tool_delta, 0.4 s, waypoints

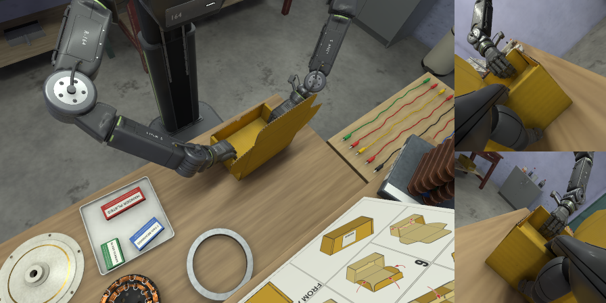R 31 749 390, 15 98 13, 75 -20 64, 9, tips 13 29 103, 17 51 104, 4 51 104, -10 51 101, -24 51 92. L 213 762 528, -13 99 -11, 80 17 58, 5, tips 13 -30 104, 17 -47 105, 3 -47 105, -10 -48 102, -24 -53 91. Base. Camera 778, 5 88 48, 100 -6 0

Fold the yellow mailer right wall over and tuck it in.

R500499508500500500491t503522491i500492498m500495498r500498500l500498500 L500501502499501499495t501487495i500508497m500505498r500501500l500500500 B500500500
